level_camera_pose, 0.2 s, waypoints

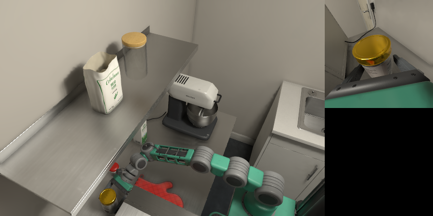R -258 1215 540, -57 50 -65, -75 0 66, 98. Camera 1265, 1 70 72, 100 -1 0
R436804385443550435425500566098

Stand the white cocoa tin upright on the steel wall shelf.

R435804385442550435425499566098
